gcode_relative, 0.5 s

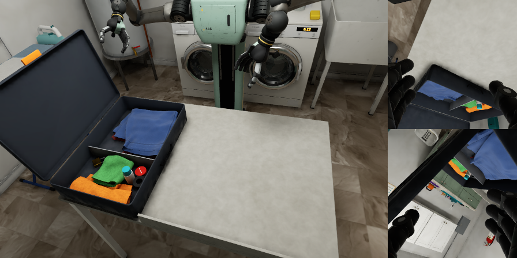R 498 -440 350, 86 23 -45, -47 67 -57, 89, tips 0 -55 145, 23 53 147, 0 53 147, -23 53 147. L 562 229 278, 15 -41 -90, 87 49 -8, 99, tips 0 59 145, 23 -58 147, 0 -58 147, -23 -58 147. Base. Camera 1447 361 853, -65 -30 -70, -32 94 -10

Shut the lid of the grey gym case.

T1 G91 G1 X-0.4 Y-25.3 Z22.2 A19.4 B-3.7 C1.5 S89.7
T2 G91 G1 X-2.1 Y13.7 Z1.1 A-0.4 B-0.4 C-1.2 S99.5
